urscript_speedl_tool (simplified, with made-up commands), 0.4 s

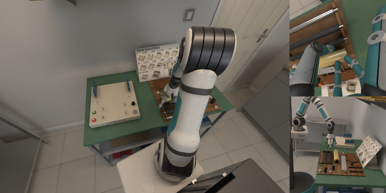R 175 691 546, -3 100 6, -49 -6 87, 35, tips 0 -26 146, 110 -36 132, 15 20 147, -15 21 147, -113 -36 129. Base. Camera 819, 0 77 64, 100 0 0

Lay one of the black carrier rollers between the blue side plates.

speedl(in_tool([-0.150, -0.133, 0.083, 0.04, 0.01, 0.48]), a=5)
rq_move(199)
set_thumb([0.000, 0.000, 0.000])
set_index([0.000, 0.000, 0.000])
set_middle([0.000, 0.000, 0.000])
set_ring([0.000, 0.000, 0.000])
set_little([0.000, 0.000, 0.000])
set_base([0.000, 0.000, 0.000])
